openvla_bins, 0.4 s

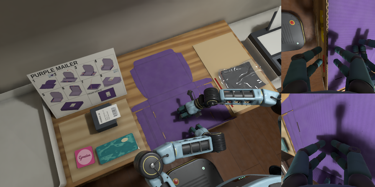R 228 116 1038, -46 46 76, 84 -6 54, 13, tips 18 -14 131, 19 15 131, -19 15 131, -19 -14 131. L 288 218 988, -11 9 99, -36 -93 5, 30, tips 19 23 131, 19 -23 131, -19 -23 131, -19 23 131. Base. Camera 1030, 0 -38 -93

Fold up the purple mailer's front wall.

140 96 94 125 111 133 108 128 123 128 128 126 127 128 127 127 128 124 128 128 127 129 114 132 126 35 128 121 128 128 132 128 128 134 127 128 123 128 128 128 128
